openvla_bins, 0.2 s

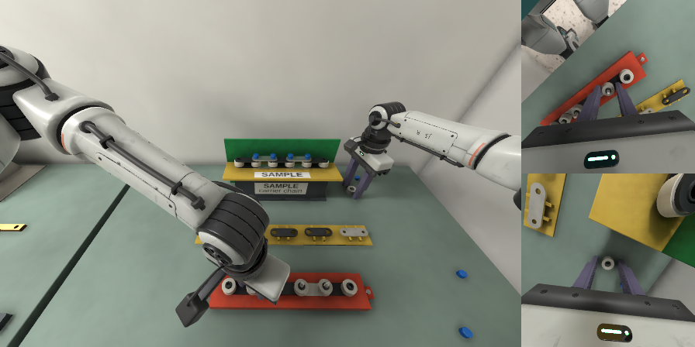R 303 52 639, 0 73 68, -25 -66 71, 48. L -16 235 402, 5 68 73, -86 -34 37, 36. Base. Camera 484, 0 -74 -68

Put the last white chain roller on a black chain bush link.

128 128 128 128 128 128 28 128 128 128 128 128 128 72 128 128 128
